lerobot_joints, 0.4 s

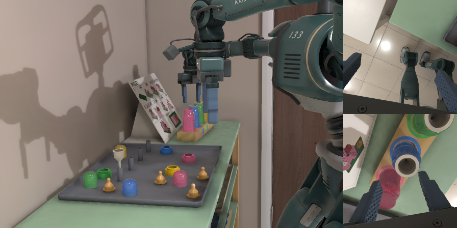R joints 88 81 -94 48 -86 85 -146, 357 -713 169, 0 0 -100, -92 -40 0, 54. L joints -30 123 39 121 116 -79 48, 367 273 294, 0 0 -100, 0 -100 0, 110. Torso joints 387. Base. Camera 452 1205 468, 0 -98 -19, -100 1 -3
{"right_j1.pos": 88.5, "right_j2.pos": 81.3, "right_j3.pos": -94.2, "right_j4.pos": 48.4, "right_j5.pos": -86.4, "right_j6.pos": 85.3, "right_j7.pos": -146.3, "right_grip.pos": 50, "left_j1.pos": -30.4, "left_j2.pos": 123.2, "left_j3.pos": 39.3, "left_j4.pos": 121.1, "left_j5.pos": 116.4, "left_j6.pos": -79.1, "left_j7.pos": 48.0, "left_grip.pos": 100, "t1.pos": 387.0, "forward.pos": 0.0, "left.pos": 0.0, "turn_left.pos": 0.0}

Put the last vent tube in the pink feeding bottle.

{"right_j1.pos": 88.3, "right_j2.pos": 82.4, "right_j3.pos": -92.2, "right_j4.pos": 68.6, "right_j5.pos": -88.8, "right_j6.pos": 86.0, "right_j7.pos": -127.3, "right_grip.pos": 50, "left_j1.pos": -30.5, "left_j2.pos": 123.2, "left_j3.pos": 39.3, "left_j4.pos": 121.1, "left_j5.pos": 116.4, "left_j6.pos": -79.1, "left_j7.pos": 48.0, "left_grip.pos": 100, "t1.pos": 387.0, "forward.pos": -0.1, "left.pos": -0.2, "turn_left.pos": 0.0}
